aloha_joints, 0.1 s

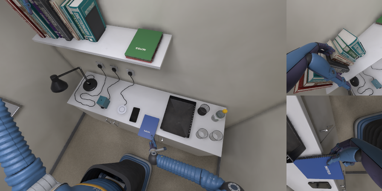R joints 72 54 -122 132 7 -53 -99, 500 -147 17, 82 49 -30, -25 -15 -96, 10, tips 14 30 145, 24 55 142, 5 55 142, -9 32 64. L joints 135 35 -89 50 91 -98 15, 774 413 952, 0 0 -100, -100 0 0, 116, tips 15 27 139, 23 -111 142, 6 -111 142, -10 -112 137. Torso joints 414. Camera 361 -256 1234, 37 24 -90, 34 -93 -11
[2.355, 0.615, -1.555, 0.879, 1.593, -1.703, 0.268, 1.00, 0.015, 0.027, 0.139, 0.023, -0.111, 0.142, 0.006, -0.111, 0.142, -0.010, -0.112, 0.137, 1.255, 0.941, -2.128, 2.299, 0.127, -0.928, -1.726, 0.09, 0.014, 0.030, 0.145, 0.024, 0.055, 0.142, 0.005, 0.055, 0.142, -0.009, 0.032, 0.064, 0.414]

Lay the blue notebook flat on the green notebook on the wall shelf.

[2.355, 0.615, -1.555, 0.880, 1.593, -1.703, 0.268, 1.00, 0.015, 0.027, 0.139, 0.023, -0.111, 0.142, 0.006, -0.111, 0.142, -0.010, -0.112, 0.137, 1.329, 0.956, -2.135, 2.338, 0.191, -0.932, -1.745, 0.00, 0.017, 0.055, 0.142, 0.021, 0.038, 0.135, 0.005, 0.039, 0.134, -0.009, 0.033, 0.061, 0.414]
